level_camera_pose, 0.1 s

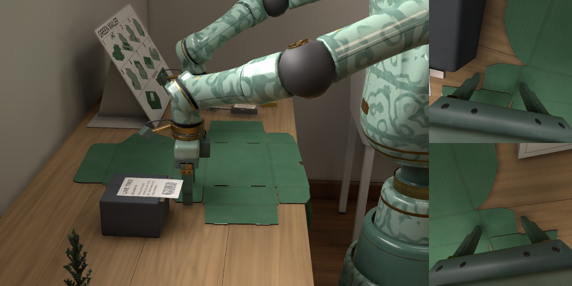R -49 571 1463, 0 100 -4, 0 4 100, 85. L -51 572 1135, 0 100 5, 2 -5 100, 85. Base. Camera 1391, 0 38 92, 100 0 0
R488643616500600496500504600085 L487643534500600505502495600085 B500500500

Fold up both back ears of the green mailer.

R488644616500600496500504600085 L487645534500600505502495600085
